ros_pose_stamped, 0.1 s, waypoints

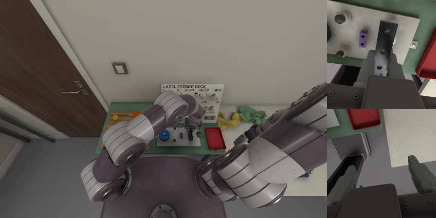R 215 -407 1110, 0 0 -100, 0 -100 0, 94. L 355 -173 965, 1 -1 -100, 0 -100 1, 25. Base. Head 0 55. Camera 13 -3 1693, 57 0 -82, 0 -100 0
right_pose: {position: {x: 0.2153, y: -0.4071, z: 1.1103}, orientation: {x: 1.000, y: 0.000, z: 0.001, w: 0.002}}
right_gripper: {position: 0.0940}
left_pose: {position: {x: 0.3550, y: -0.1732, z: 0.9646}, orientation: {x: 1.000, y: -0.002, z: 0.005, w: 0.005}}
left_gripper: {position: 0.0250}
base: {forward: 0.0000, left: 0.0000, turn_left: 0.000}
head: {pan: 0.000, tilt: 0.961}

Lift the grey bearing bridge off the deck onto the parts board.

right_pose: {position: {x: 0.2157, y: -0.4069, z: 1.1104}, orientation: {x: 1.000, y: 0.000, z: -0.001, w: 0.001}}
left_pose: {position: {x: 0.3561, y: -0.1040, z: 0.9648}, orientation: {x: 1.000, y: 0.003, z: 0.003, w: 0.001}}
left_gripper: {position: 0.0000}
head: {pan: 0.015, tilt: 0.952}
